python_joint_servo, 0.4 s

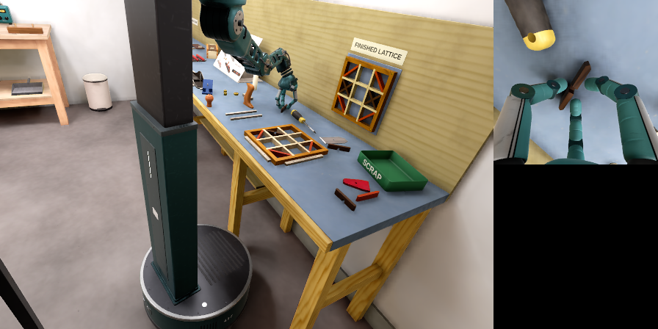R joints -26 54 40 -40 -93 -94, 615 181 886, -1 0 -100, -45 89 0, 30, tips 0 -23 152, 20 12 153, -21 12 153. Torso joints 666. Base. Camera -420 -732 1393, 56 62 -55, 78 -62 10
arm.servo_j([-0.452, 0.949, 0.705, -0.700, -1.631, -1.640])
arm.gripper.move(0.030)
arm.move_thumb(0.000, -0.023, 0.152)
arm.move_index(0.020, 0.012, 0.153)
arm.move_middle(-0.021, 0.012, 0.153)
torso.move(0.666)
base.move(0.000, 0.000, 0.000)

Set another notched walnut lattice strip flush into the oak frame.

arm.servo_j([-0.452, 0.948, 0.694, -0.699, -1.621, -1.631])
arm.gripper.move(0.023)
arm.move_thumb(0.000, -0.016, 0.153)
arm.move_index(0.016, 0.009, 0.154)
arm.move_middle(-0.017, 0.009, 0.154)
